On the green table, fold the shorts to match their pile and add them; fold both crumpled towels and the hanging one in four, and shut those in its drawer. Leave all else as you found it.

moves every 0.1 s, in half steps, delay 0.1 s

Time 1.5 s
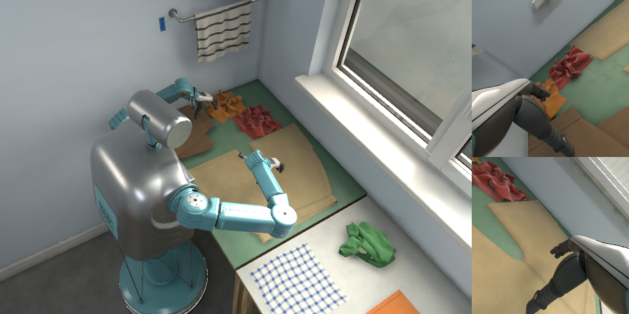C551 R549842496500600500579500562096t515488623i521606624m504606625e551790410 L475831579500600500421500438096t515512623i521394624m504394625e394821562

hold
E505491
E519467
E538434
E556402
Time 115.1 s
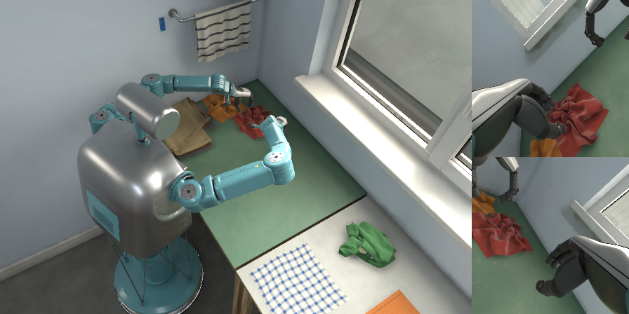C551 R559821538508599513552485584040t515520624i521574625m504574625e547756441 L521821580513599507412515455039t515480625i521426625m504426625e420781565

R482514516497498503500 L492512515498506504500
R471524522494496502500 L487520524498510504500
R465528527494496502500 L484524527497510505500
R459534532493496504500 L482530528498510507500
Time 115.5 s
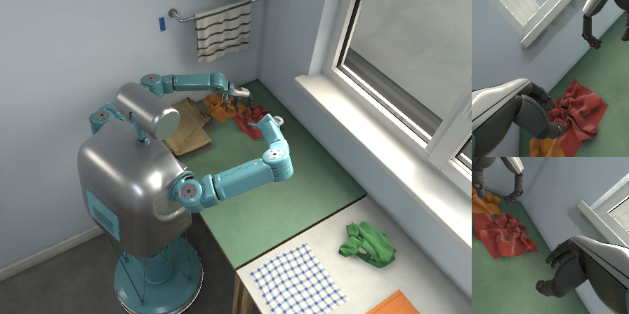C551 R553825542506599510550489586040t515520624i521574625m504574625e546758447 L519825584510599504409511460039t515480625i521426625m504426625e419783566

R458538534494496505500 L483534530498512507500
R456540535495498504500e480514551 L483538530498512507500
R459540535494498502500 L484540527498510507500
R457542536494498502500 L484542524497508505500
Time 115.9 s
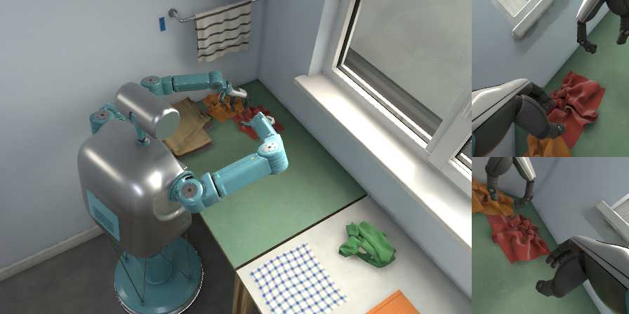C551 R544834550503600505548494587040t515520624i521574625m504574625e542761458 L515832590506600502406506467039t515480625i521426625m504426625e419786565

R457544536495500504500 L485546523497508505500
R457546536497500503500 L487548522498508504500
R459546535498500501500 L487548519501506504500
R470546526498500501500 L490548513500504503500
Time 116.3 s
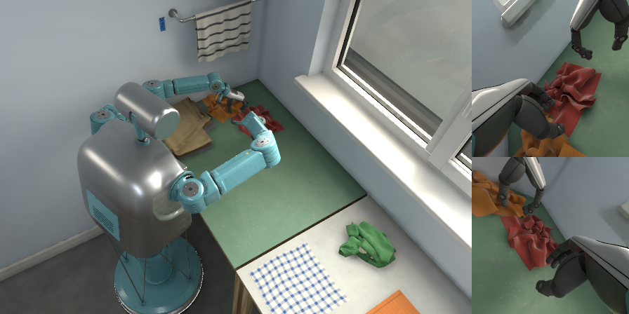C551 R535843557501600502548498588040t515520624i521574625m504574625e536768468 L512842594502600501404502473039t515480625i521426625m504426625e420790563

R483544517e481524527 L497546508
R495540510 L501540504
R501534504 L503530503
R503520500 L501518502
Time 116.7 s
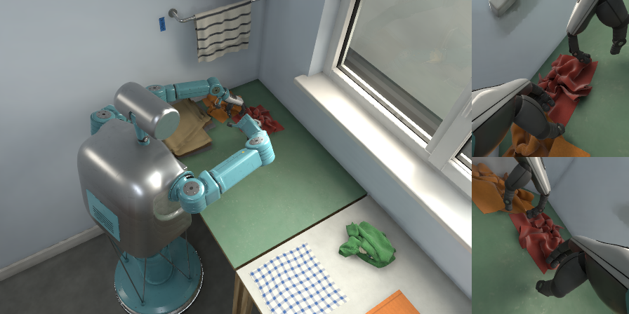C551 R533852559501600501548498588040t515520624i521574625m504574625e533773472 L511851596502600500404502473039t515480625i521426625m504426625e422794561

hold
hold
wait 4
R498498501
hold
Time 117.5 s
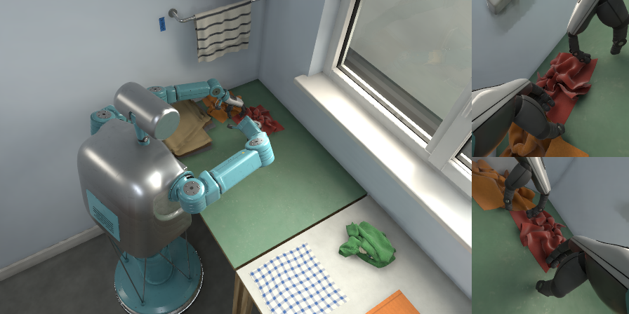C551 R533853559501600502548498588040t515520624i521574625m504574625e533773472 L511852596502600500404502473039t515480625i521426625m504426625e423794561

hold
hold
R503502503 L500502500
R502504506 L503504500
R503506510 L504506499
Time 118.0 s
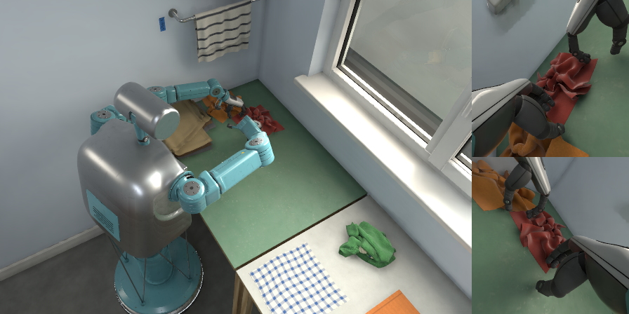C551 R533853560501600502548498587040t515520624i521574625m504574625e533774472 L511852596502600500404502473039t515480625i521426625m504426625e423794560

R506504516 L504506499
R507502520e492520509
R508500522e492524509 L501502502
R511502519 L501502502
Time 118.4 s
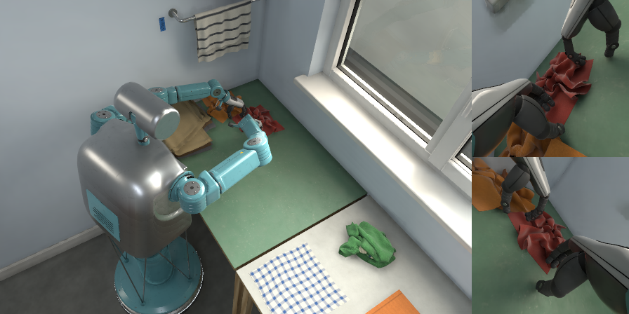C551 R534853563501600502548498588040t515520624i521574625m504574625e531778474 L512853596502600500404502473039t515480625i521426625m504426625e424795560

R510500518 L503500500
R506500513 L502502499
R505502509 L502504499
R503506503 L500508500
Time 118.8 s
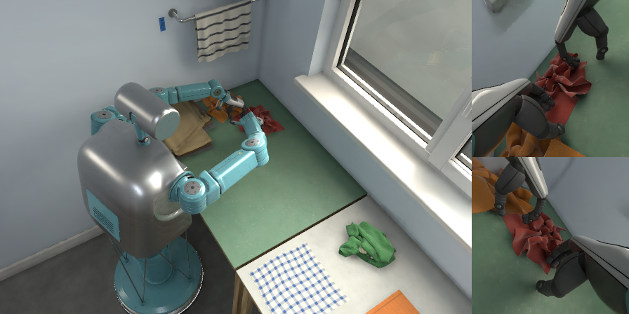C551 R536853567501600502548498588040t515520624i521574625m504574625e529779476 L512853596502600500404502473039t515480625i521426625m504426625e424795560

R498508501 L500508500
L500506500
R500506500
hold
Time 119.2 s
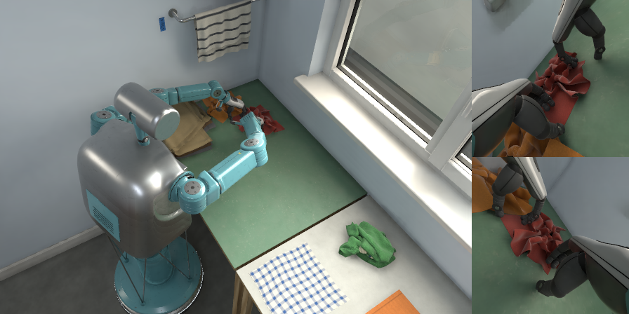C551 R536854567501600502548498587039t515520624i521574625m504573625e528780477 L512854596502600500404502473039t515480625i521426625m504426625e425795559

hold
Rm500501501
R499502498i501501501m500502501 Lt500500499
R499496498
R499488498498496501500
R498480501498494501500
R498478501500492500500m500499500 Lm500499500
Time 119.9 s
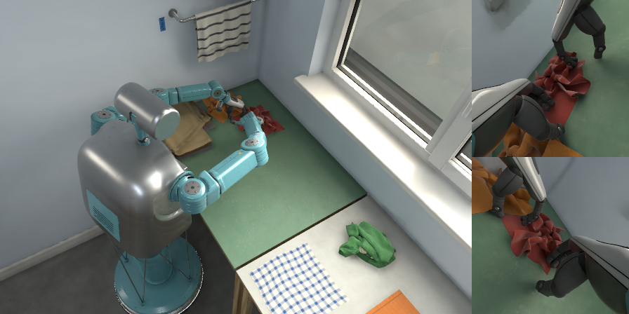C551 R536852567501600502547498588040t515520624i522575626m504575626e529779476 L512854596502600500404502473039t515481624i521426625m504427625e425796559

R498486504500488500500i499499499
R499494508500482500500
R499498514500474500500 Lt500500501
R497500518500470500500
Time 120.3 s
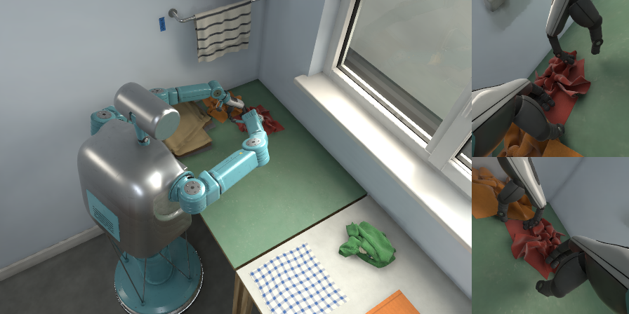C551 R535849568501600501537498593039t515519624i521573625m504574626e529779476 L512854596502600500404502473039t515481624i521426625m504426625e425796559

R498500520500468500500 Lm499499501
R499502517500474500500
R498504510500484500500 Lm500501500
R500508506500492500500
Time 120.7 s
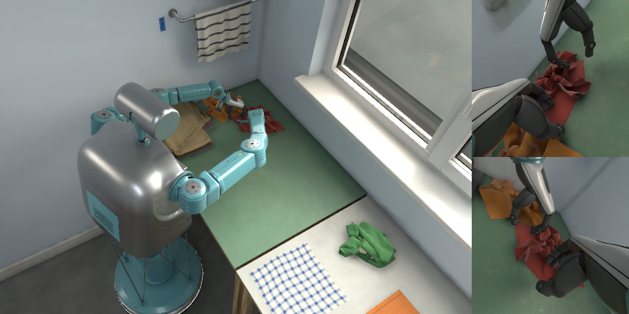C551 R535850572500600501518499598039t515519624i521573625m504574626e527783478 L512854596502600500404502473039t515480625i521426625m504426626e425795559

R500518503 Lm501500500
R498522501
R500520500
R500514500
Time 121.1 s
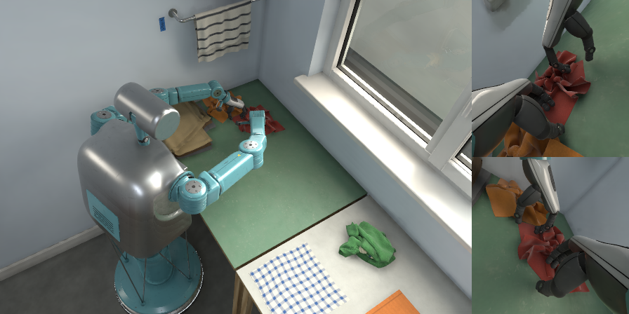C551 R535853572500600501516499599039t515519624i521573625m504574626e526786478 L512854596502600500404502473039t515480625i521426625m504426625e425795559

R501508502m500500499
Lm499500500
Ri501501501m500502500 Lt500501500
hold
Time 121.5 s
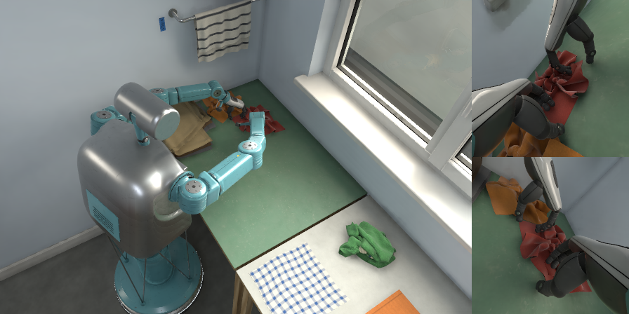C551 R535854572500600502516498599039t515519624i521573625m504573624e525787478 L512854596502600500404502473039t515480625i521426625m504426625e425795559

hold
Ri501501500
Rm500502501
Ri500502500
hold
Ri500501500 Lm501500500
Rt500505500i500495500m500496501 Lt500495500i500505500m501505500
Lm500505500
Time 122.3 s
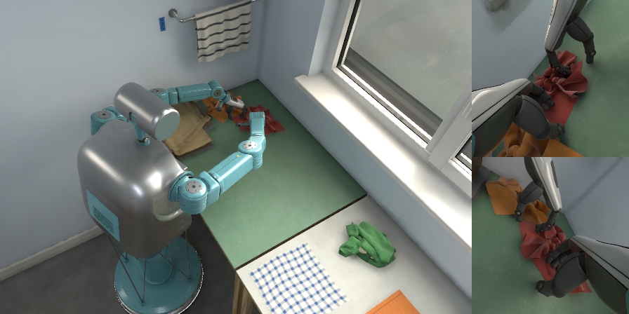C551 R535854572500600502516498599038t515520624i521573625m504573625e525787478 L512854596502600500404502473038t515480625i521427625m504427625e425795559

Ri500495500m500496500 L501504502500500503500t500495500i500505500m500505500
Rt500504500i500495500m500495500 L501504502t500495500i500505500m500505500
Ri500495500m500495500 L501504502500500500500t500495500i500505500m500505500
Rt500503500i500495500 Lt500495500i500505500m500505500
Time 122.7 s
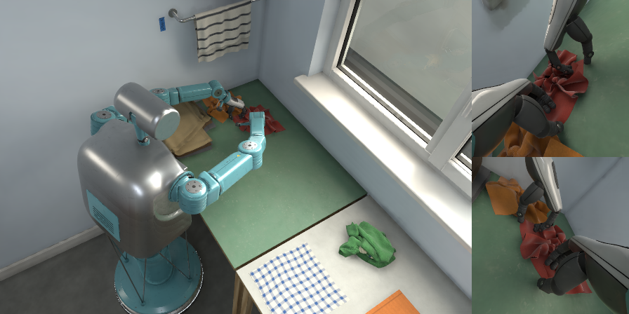C551 R535854572500600502516498599027t516526624i521567626m504567625e525787478 L513854596501600500404501473026t515475625i521434625m504434625e426795559

Rt499503500i500494500m500495500 Lt500494500i500505500m500505500
Rt499504500i500494500m500495500 L500504500t500494500i500505500m500505500
Rt500504500i500494500 Lt500493499i500505500m500505500
Rt500504500i500494500m500496500 Lt500493499i500505500m500505500
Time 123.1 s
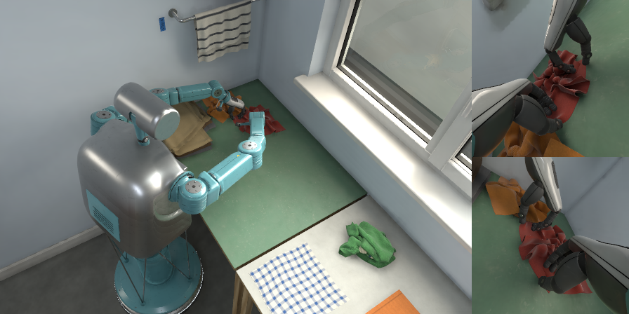C551 R535854572500600502516498599016t515530624i521560626m504562625e525787479 L512854596501600500404501474016t515470625i521440625m504439625e426795559

Rt500504500i500494499m500496500 Lt500494500i500505500m500505500
Rt500504500i500494499m500496500 Lt500496500i500506500m500505500
Rt500504500i500494500m500496500 Lt500496500i500506500m500505500
Rt500504500m500496500 Lt500494500i500506500m500505500
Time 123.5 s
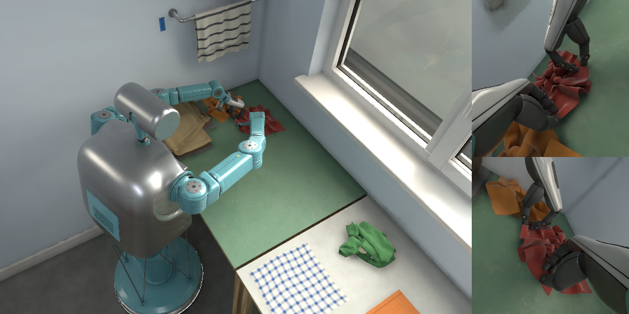C551 R535854572500600502516498599006t515534624i521554626m504557625e525787478 L513854596501600500404501474004t515465625i521445626m504445626e426795559

Rt500504500i500495499m500496500 L498504501i500507499m500505500
Rt500504500i500494498m500496500 Lt500493500i500507498m500506500
Rt500505500i500496499m500496501 Lt500496499i500507498m500507499
Rt500505500m500496501 Lt501486495i499510496m500504497
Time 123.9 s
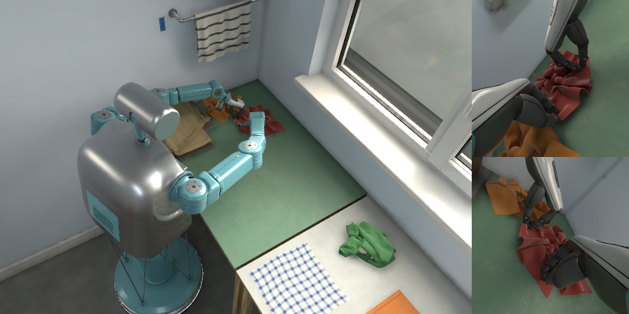C551 R535854572500600502516498599000t515537625i522549625m504552625e525787478 L513854596501600500404501474000t515463626i522449626m504450627e426795559

Rt500506500m500496501 Lt502475490i498516493m501507495
Rt500507499m500495500 Lt504467485i497521490m501509494
Rt500508499 Lt504472487
Rt500509498i499496499m500498499 Li500520490
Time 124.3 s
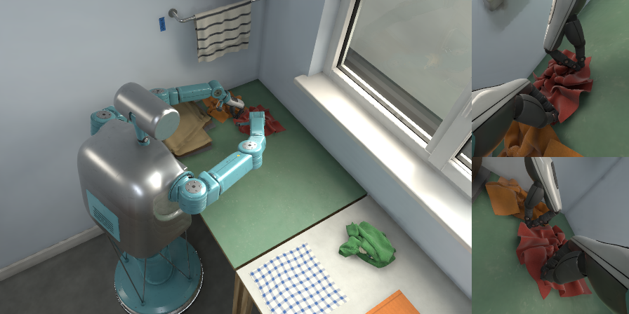C551 R535853572500600502516498599000t515540626i522549625m504548626e525787479 L512854596501600500404501473000t513456623i520452625m504452624e426795559

Rt502518493i498489495m500495497
Rt503528487i497482491m500492495
Rt504531485i497479490m501491495
hold
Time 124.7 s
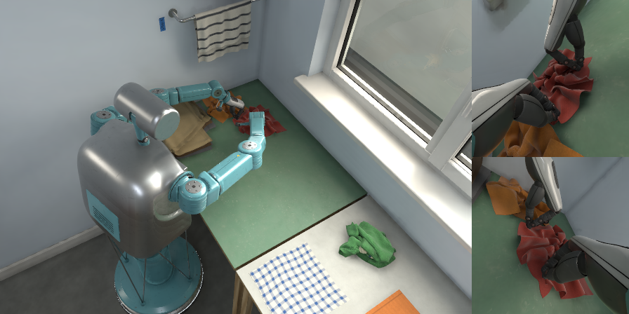C551 R535854572500600501516499599000t514544624i522548625m503545624e525787479 L512854596501600500404501473000t513455623i522452625m504452624e426795559

Rm502493496
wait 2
R502498499 L500500500
R502494499 L500494500
R502488499 L500488500
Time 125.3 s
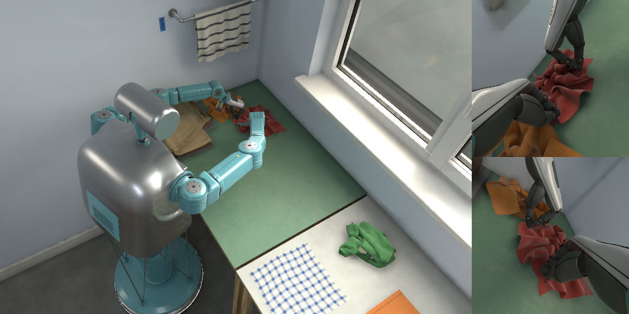C551 R535854572500600501516499599000t513546624i522547625m503544624e526786478 L512854596501600500404501473000t513455623i522452625m504452624e425795559

R499482498 L500482500
R497478497e507478496 L499478498
R499480496 L500478497
R500478497 L499478498
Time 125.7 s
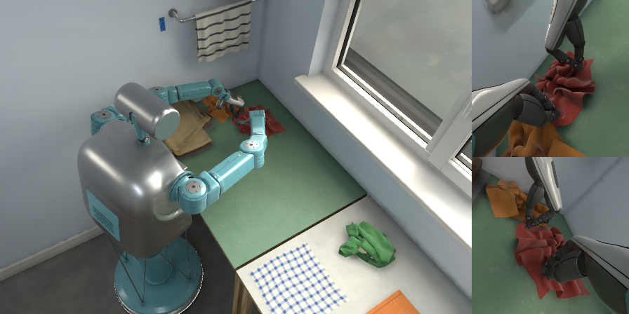C551 R535850572500600501516499599000t513546624i522547625m503544624e527782477 L512850595501600500404501473000t513455623i522452625m504452624e424793560

R502482496 L499480498
R500484497t502497501i499503501m501506502 L500484500
R499488498 L502490499t503496499i499502499m500500499
L502494499
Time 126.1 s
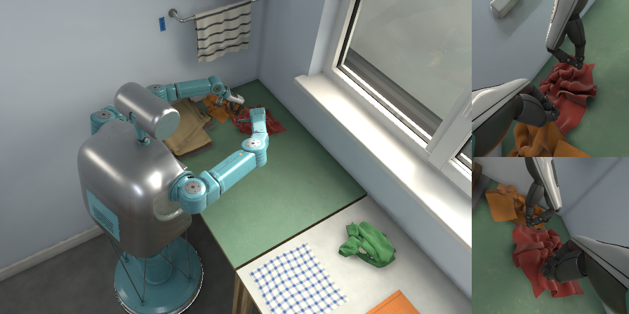C551 R535846571500600501516499599000t514545624i522551626m504546624e529780476 L512846595501600500404501473000t513455623i522452625m504452624e423792561

Rt500501499i500498499m500503501 Lt503488496i498507497m500503499
Ri500497499 Lt502488495i499509496m500503499
Rt500500499i500498499m499503501 Lt502495498i500504498m500501500
Rt500501499i500497499 Lt501501499i501501499m500499500
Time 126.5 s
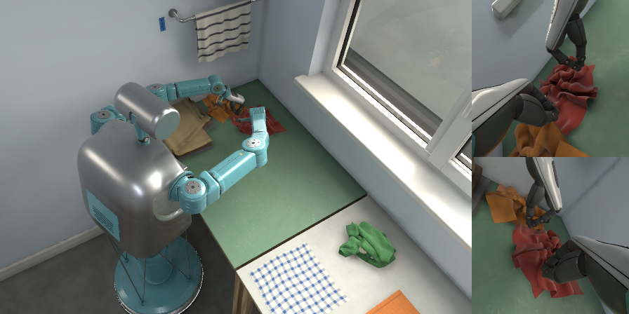C551 R535846571500600501516499599000t515544624i522552626m504547624e529780476 L512846595501600500404501473000t513455624i521450625m504450625e423792561

Li500501500
Rt500502499 Lt501499499
Lt500499500i500501500
L501500502500498500500t500508501i501492501m499491502
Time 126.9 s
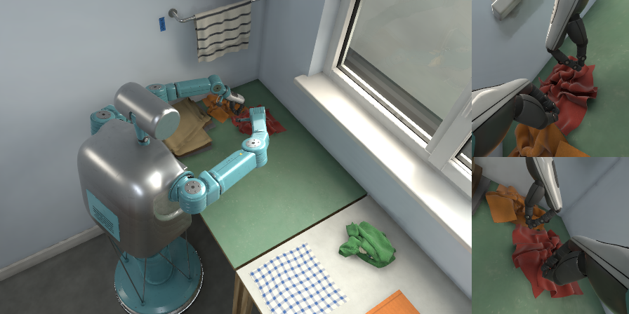C551 R535846571500600501516499599000t514544623i522551626m503550625e529780476 L512846595501600500404501473000t514457623i522449626m504450625e423792561

L504500505500494500500t500523502i501481502m499477503
L505502506500490500500t501528501i500470501m500471501
L506504508500488503500t500524499i500477499m501478499
Rm501500500 L506504508500488503500t500514499i499486498
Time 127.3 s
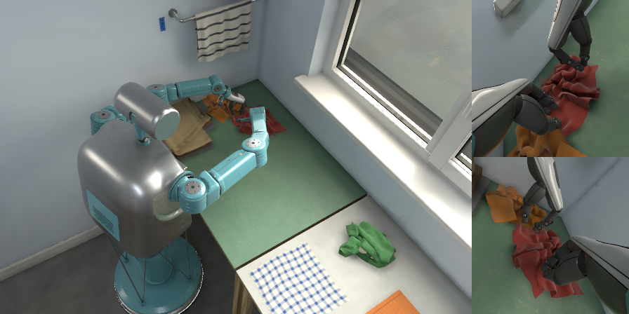C551 R535846571500600501516499599000t514543623i522551626m503550625e529780476 L513846596501600500405501469039t514479625i523426628m503425627e425791560

L508504506500490500500
L506508508500492500500t501502500i499498499
L505510506500492500500
Rt500502499 L505510503500494500500t501499500i499501499
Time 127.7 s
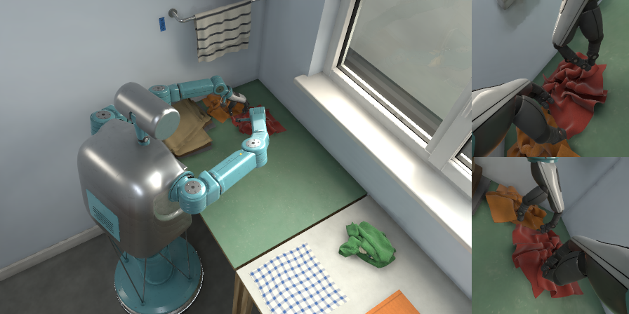C551 R535846571500600501516499599000t514543623i522551626m504550625e529780476 L514847598500600500408500462056t514489624i522418626m504419626e428791558

L503512503500496500500i499501500
L501512502
Ri500499499 L502512499
L500512500
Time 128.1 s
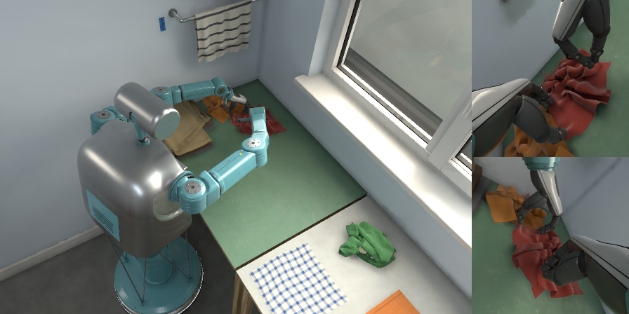C551 R535846571500600501516499599000t514543623i522551626m504550625e529780476 L515850598500600500409500460054t515488624i521419625m504419626e430792557

L501512502
L501512502
L500512500
L499512498
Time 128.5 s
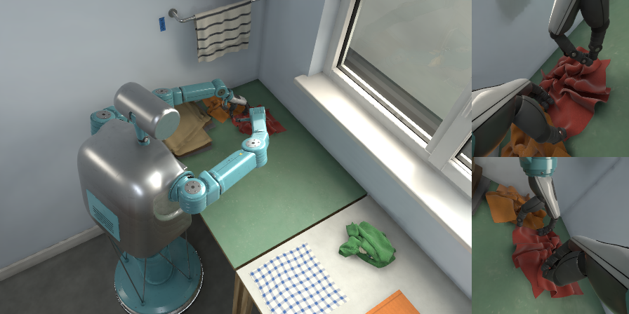C551 R535846571500600501516499599000t514543623i523551625m504550625e529780476 L515852598500600500409500460054t515488624i521419625m504419626e431793555

L500512500
L500510500
L500506500
hold
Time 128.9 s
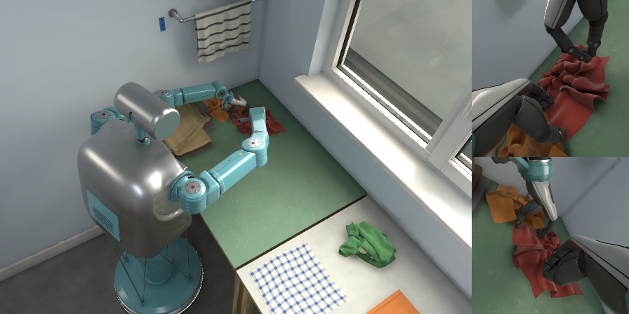C551 R535846571500600501516499599000t514543623i523551625m504550625e529780476 L515854598500600500409500460054t515488624i521419625m504419625e431794555

hold
Lt500496501i500503500m500504500
Lt500491500i500509500m500509500
Lt500488500i500512500m500512500
Lt500489500i500512500m500512500
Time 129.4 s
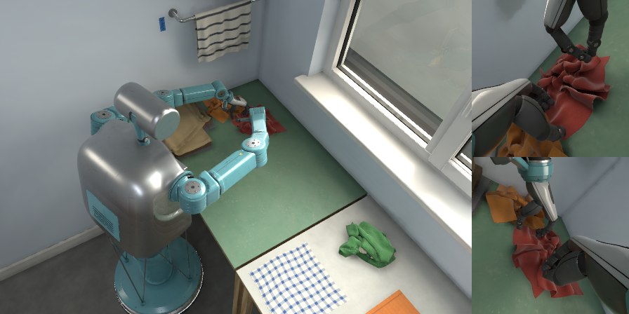C551 R535846571500600501516499599000t514543623i523551625m504550625e529780476 L515854598500600500408500460039t515481624i521426626m504427625e431794555

Lt500490500i500511500m500511500
Lt500491500i500506500m500505500
Lt500496500i500504500m500504500
Lm500501500
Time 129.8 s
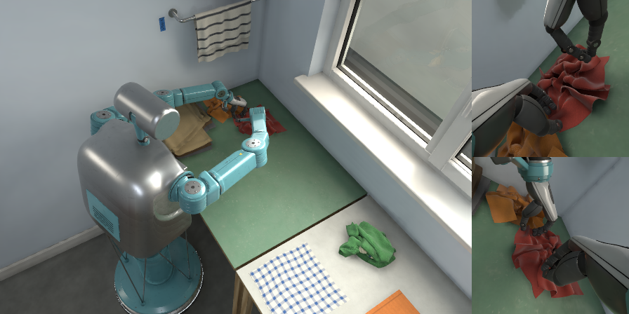C551 R535846571500600501516499599000t514543623i523551625m504550625e529780476 L515854598500600500408500460020t515471625i521436626m504436625e431794555

Lt501491498i500508498m500504499
Lt502483495i500513496m500507498
L500504500
Lt501494498i500505499
